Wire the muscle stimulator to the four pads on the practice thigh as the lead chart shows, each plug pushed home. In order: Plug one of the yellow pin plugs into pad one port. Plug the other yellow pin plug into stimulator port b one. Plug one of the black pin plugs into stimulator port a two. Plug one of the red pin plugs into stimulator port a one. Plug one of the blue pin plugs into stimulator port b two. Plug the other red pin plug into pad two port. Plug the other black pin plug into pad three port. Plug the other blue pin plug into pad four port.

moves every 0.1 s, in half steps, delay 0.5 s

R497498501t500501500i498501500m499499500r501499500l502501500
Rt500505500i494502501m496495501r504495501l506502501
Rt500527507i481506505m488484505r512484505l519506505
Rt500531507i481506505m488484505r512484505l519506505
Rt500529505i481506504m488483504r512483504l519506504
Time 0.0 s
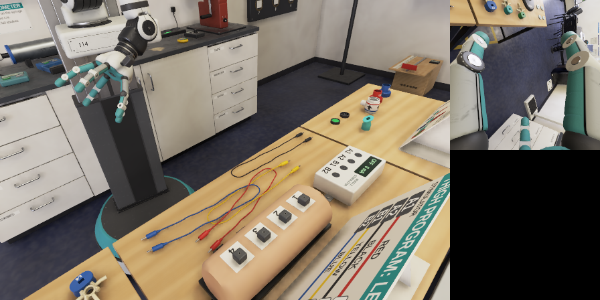C535 R406574417452556432413481545158t500410647i585472647m553573647r447573647l415472647e415441476

R496500500i481506502m488483502r512483502l519506502
Rt500509499i481506501m488483501r512483501l519506501
Rt500507499i481506500m488484500r512484500l519506500
R497498501t500508497i481506498m488484498r512484498l519506498
Rt500510496i481506497m491487497r509487497l519506497
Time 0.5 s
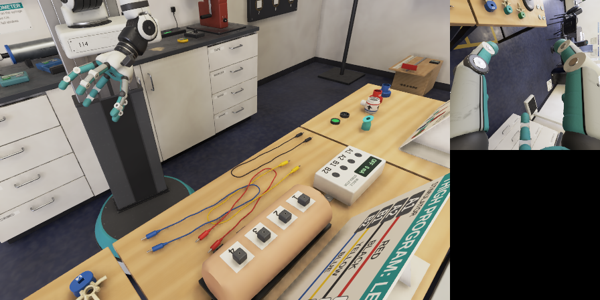C535 R406574417452556432413481545117t500440654i566478652m541557652r459557652l434478652e415441476

Rt500511495i483506496m493490497r507490497l517506496
Rt500508496i487505496m495493497r505493497l513505496
Ri492503497m496495497r504495497l508503497
Rt500502499
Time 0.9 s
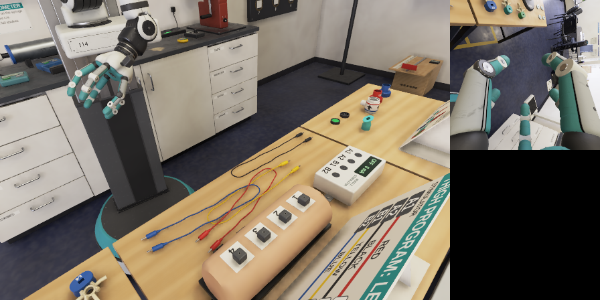C535 R406574417452556432413481545078t500451652i544485652m527537652r473537652l456485652e416441476

hold
hold
R495498502
R493498501
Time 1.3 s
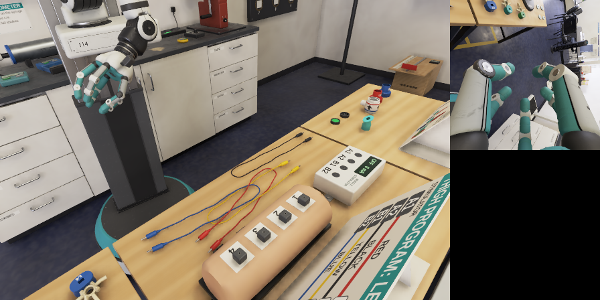C535 R406574417452556432413481545054t500462647i528491648m520527649r480527649l472491648e415441476

R496498500
hold
hold
R508496501497514488500
R519496502494528475500
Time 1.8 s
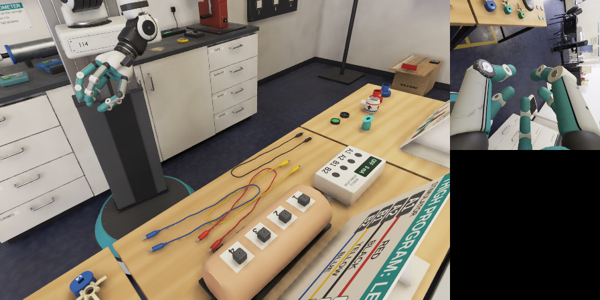C535 R406574417452556432413481545050t500463647i526492647m518525647r482525647l474492647e415441476

R530504502491540465500
R536512503490550458500
R540518505490556454500
R540520505488558453500
R538518504485560454500
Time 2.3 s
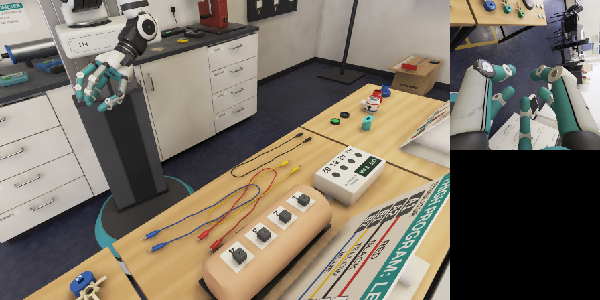C535 R408574417450558436417490555050t500463647i526492647m518525647r482525647l474492647e415440477

R536518503485560454500
R531518503486560457500
R530516502487562459500
R530514502487564459500
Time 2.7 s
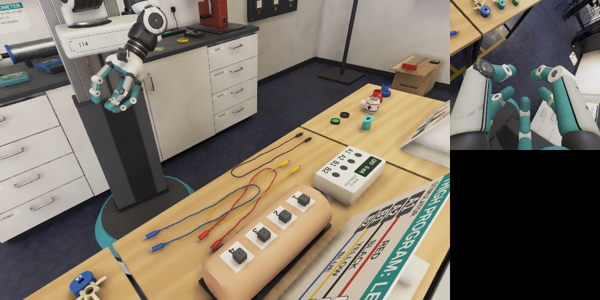C535 R416577418448569449443516580050t500463647i526492647m518525647r482525647l474492647e416441476

R529514504485564460500
R529514504486564463500
R529516504488566464500
R527516503489566466500
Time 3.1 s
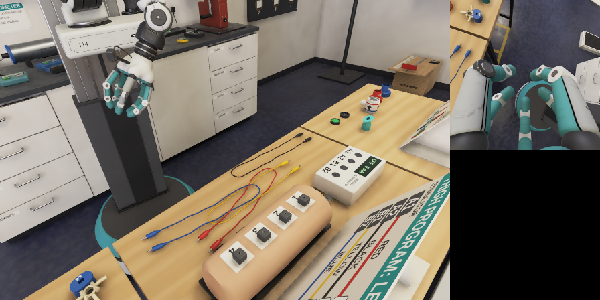C535 R424582419453581464494538592050t500463647i526492647m518525647r482525647l474492647e416442473

R525514502488568468500
R527514503490568469500
R527514503492568470500
R526514505491570472500
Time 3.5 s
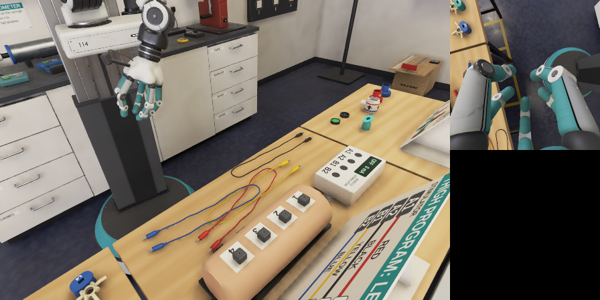C535 R432586420463590475549541577050t500463647i526492647m518525647r482525647l474492647e415443471

R524514504493572473500
R525514502494572473500
R527516503496572474500
R529516504495572476500
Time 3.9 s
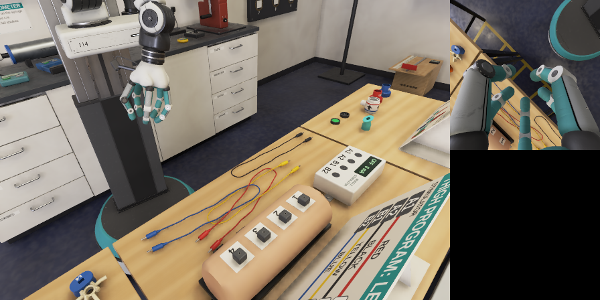C535 R439590421475595484589530536050t500463647i526492647m518525647r482525647l474492647e416444469

R527514503497572477500
R526514505501572478500
R528516506501572478500
R531518505503572479500
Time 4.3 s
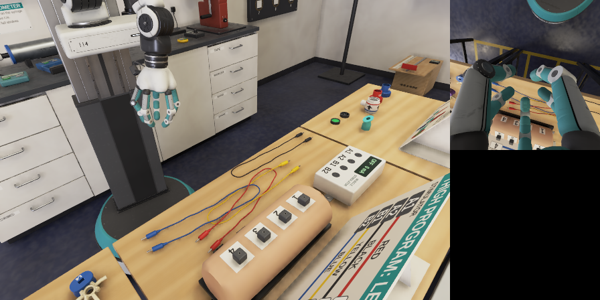C535 R446593422487598489598511481050t500463647i526492647m518525647r482525647l474492647e416445467

R531518505504574480500
R531518505504574480500
R532516506506572481500
R534518507508574482500
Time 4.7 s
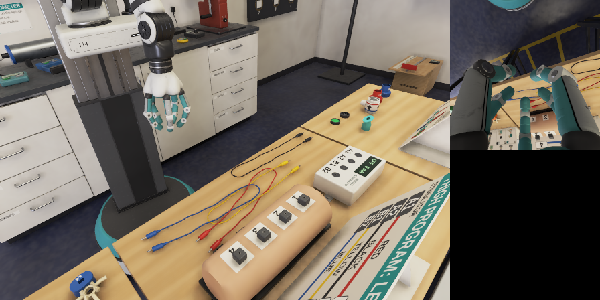C535 R453597423498600491572496431050t500463647i526492647m518525647r482525647l474492647e418448465

R537520506507574484500
R541522505509574484500
R545524507511572485500
R542524508512570488500
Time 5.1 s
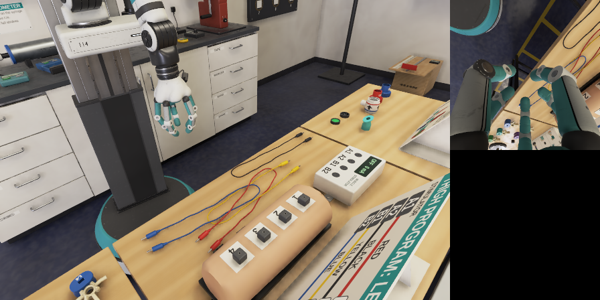C535 R461602424508599492523491403050t500463647i526492647m518525647r482525647l474492647e421451463

R541520507511564490500
R532516506509554491500
R524514504506542492500
R514506502502522495500
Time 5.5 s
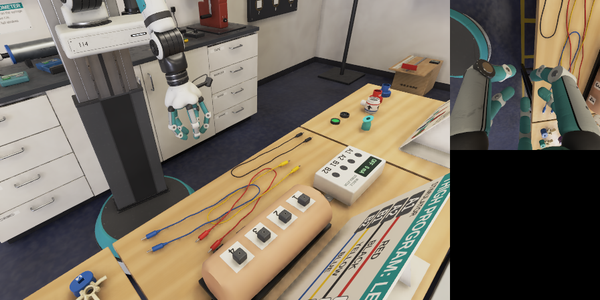C535 R470607425515599492465498406050t500463647i526492647m518525647r482525647l474492647e426456462

hold
R497496501501500498500
hold
R496498500
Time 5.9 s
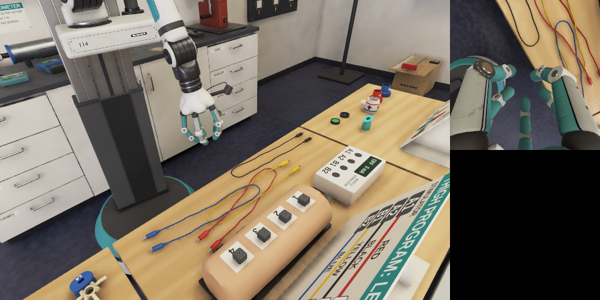C535 R479612426519598492427508432050t500463647i526492647m518525647r482525647l474492647e431460462

hold
hold
B505503500
B514509500
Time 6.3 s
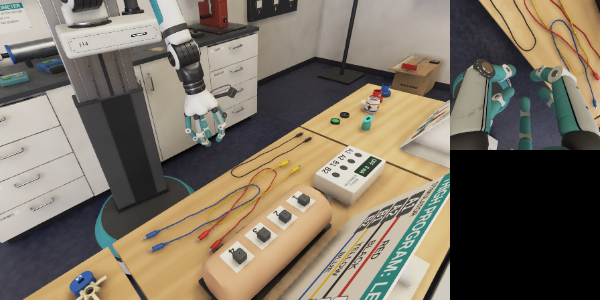C535 R481612426520598492424510436050t500463647i526492647m518525647r482525647l474492647e431461462

B523516500
B531522500
B538526500
B543528500
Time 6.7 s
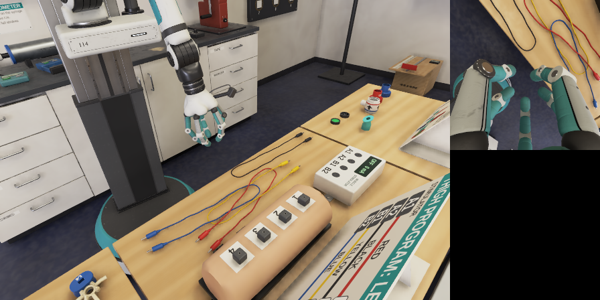C535 R481612426520598492424510436050t500463647i526492647m518525647r482525647l474492647e432461461

B544529500
B544529500
B542528500
B537525500
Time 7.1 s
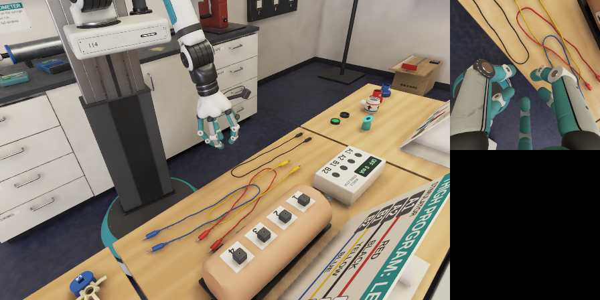C535 R496612419520598492424510436050t500463647i526492647m518525647r482525647l474492647e447461455

B530521500
B523515500
B514509500
hold
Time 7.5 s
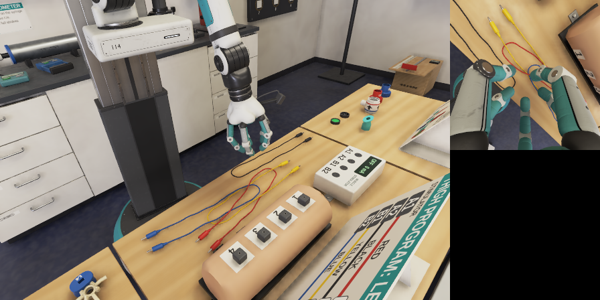C535 R517612409520598492424510436050t500463647i526492647m518525647r482525647l474492647e468461445

hold
hold
hold
hold
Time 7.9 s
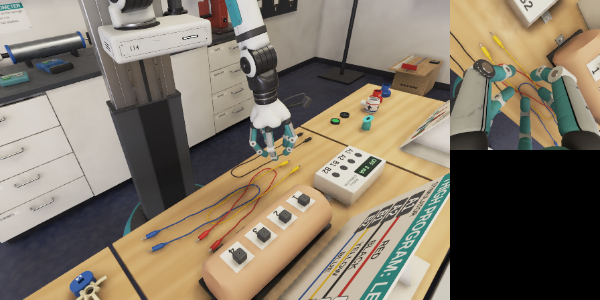C535 R529612404520598492424510436050t500463647i526492647m518525647r482525647l474492647e479460440

hold
hold
hold
R507512514504498502500
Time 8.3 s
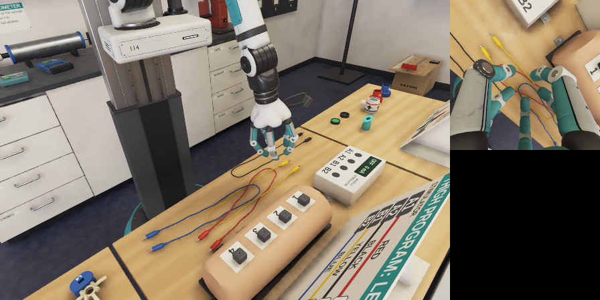C535 R528612404520598492424510436050t500463647i526492647m518525647r482525647l474492647e479461440

R518526528508498506500
R530540540510496511500
R535548549512496516500
R533550550509496519500
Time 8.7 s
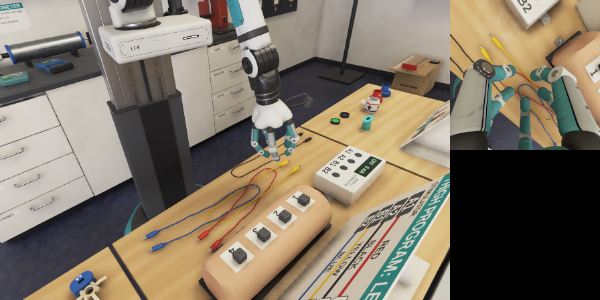C535 R529612404520598492424510436050t500463647i526492647m518525647r482525647l474492647e479461440

R528548541503494519500
R517544525501496513500
R506536511
R498520504
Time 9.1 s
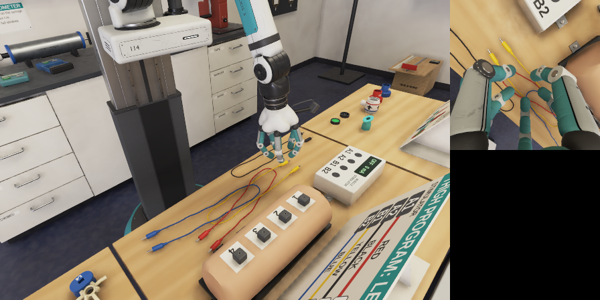C535 R535621413512599500424509435050t500463647i526492647m518525647r482525647l474492647e487469441

hold
R497498501
hold
hold
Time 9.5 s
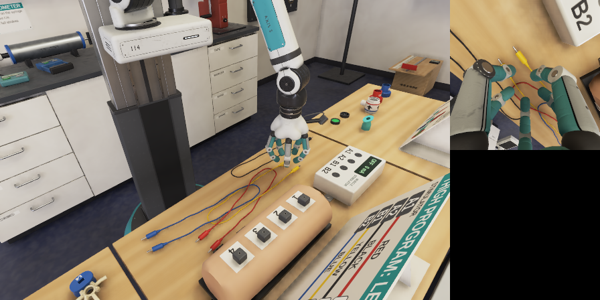C535 R539631419501600501426502433050t500463647i526492647m518525647r482525647l474492647e495479443

hold
R513508501497498501500
R524520504497498503500
R526526505497500503500
R519526502497500503500
R508524501
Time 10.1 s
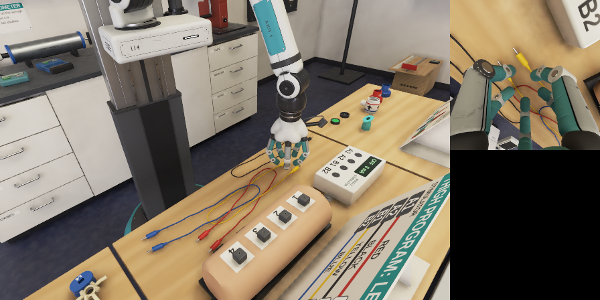C535 R539632419502600501426502433050t500463647i526492647m518525647r482525647l474492647e495480443

R498522499
R496516498
R496512498
R496508500503500497500
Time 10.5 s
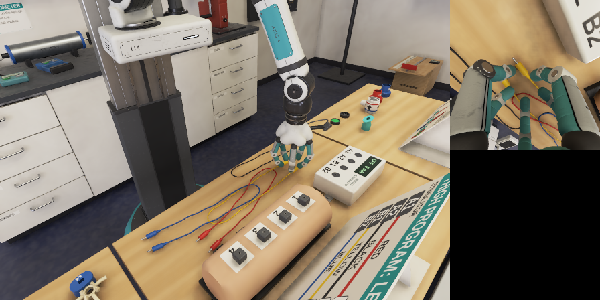C535 R545638419499600499426499433050t500463647i526492647m518525647r482525647l474492647e499487445

R496504500504500495500
R496504498
hold
R497502501500500500500
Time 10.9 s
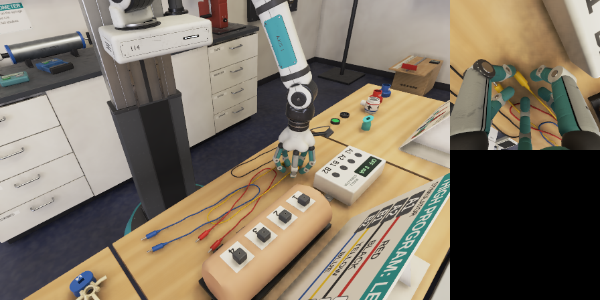C535 R545642419499600499426498433050t500463647i526492647m518525647r482525647l474492647e500491444

hold
R496502500
hold
hold
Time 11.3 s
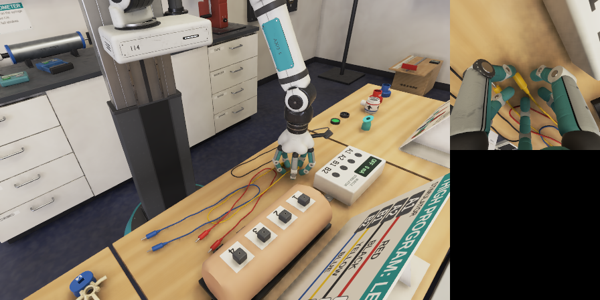C535 R545643419501600501426502433050t500463646i526492647m518525647r482525647l474492647e500491443

Rt500501501
Ri495501501m498496501r503496501l505501501
hold
Rt500501500m497496501
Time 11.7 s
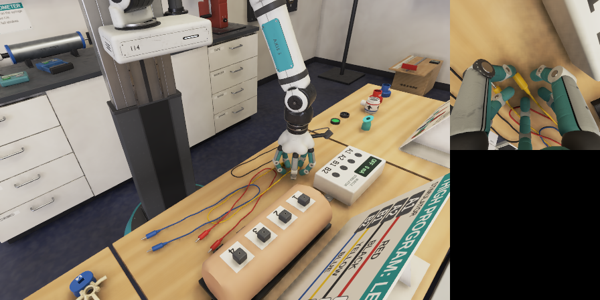C535 R545643419502600501426502433050t500463646i526492647m518525647r482525647l474492647e500491443

Ri496501500m496495499r504495499l504501500
Rt500500499i496502500m496494499r504494499l504502500
Ri496502500r503495499l504502500
Rt500500498i495502500m498497499l505502500
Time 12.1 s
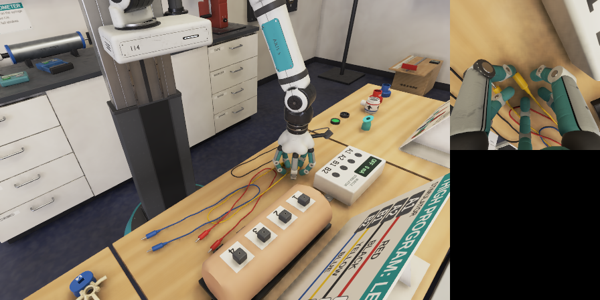C535 R545642419502600501426502433048t500463647i524492648m517524648r483524648l476492648e500491443

Ri494502499l506502499
Rt500501499i494502498l505501499
Rt500501501i493502498l506501499
Rt500501502i493501497l506501498
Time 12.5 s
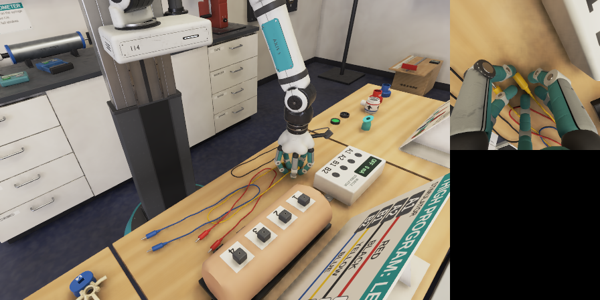C535 R545643419502600501426502433039t500463647i519494648m513518647r487518647l481494648e500491443

Rt500501503i493501497l507501498
Rt500501503i492502497l507502497
hold
Rt500500501l507501497
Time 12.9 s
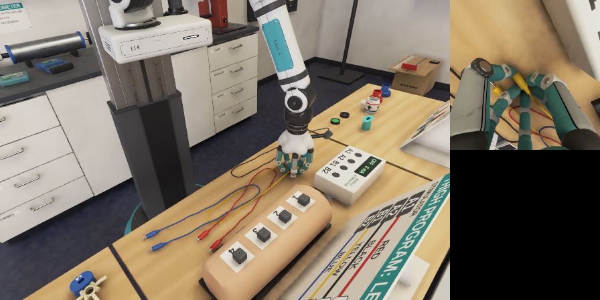C535 R545643419501600501426502433035t500464645i513496647m512516647r488516647l487496647e500491443

Rt500500499i493501496
R496494500t500500497
R495486502
R497470501t500500499
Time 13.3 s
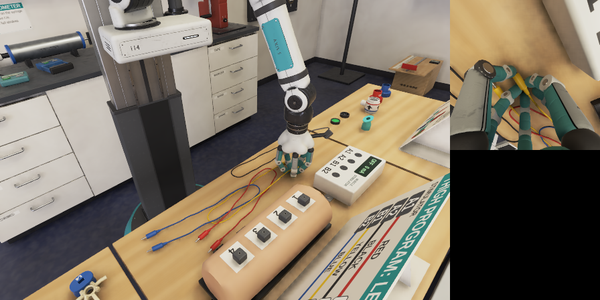C535 R545642419502600501426502433035t500465648i512497647m512516647r488516647l488496648e500491443

R497458501
R499454502
R497458501
R497474501
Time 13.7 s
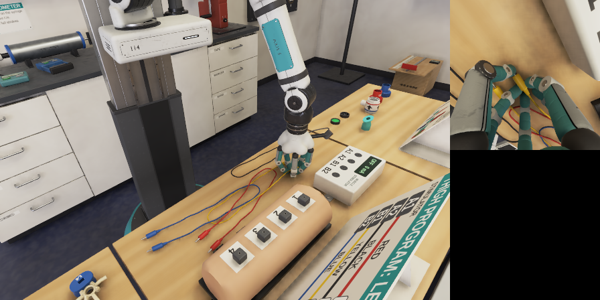C535 R545642419501600501426502433035t500464647i511498647m512516647r488516647l488497648e499490443

hold
hold
hold
Rt500507502m497496500r503496500
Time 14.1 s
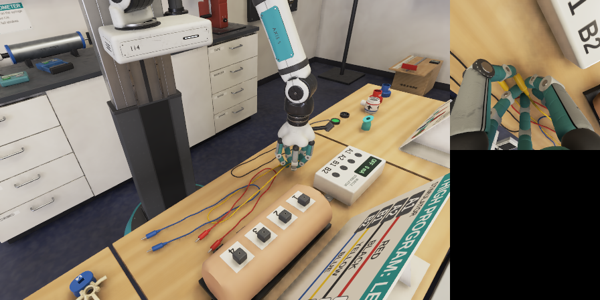C535 R545633419501600501426502433035t500464646i511498647m512516647r488516647l488497648e497482444

hold
Rt500508501
Rt500508501m497496500r503496500
Rt500509500m497496500r503496500l507499497
